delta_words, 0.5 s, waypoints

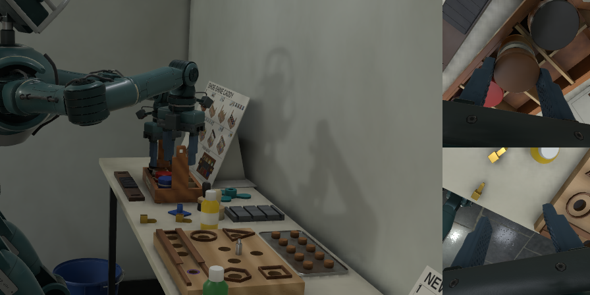R -83 387 1686, 0 100 1, 85 1 -52, 62. L -156 488 2067, -1 100 0, 71 1 70, 50. Base. Camera 574, 1 21 98, 100 -5 0

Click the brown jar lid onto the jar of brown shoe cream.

R right 0 L left 2 down 12 away 2 tipright 1 close 10 B500500500
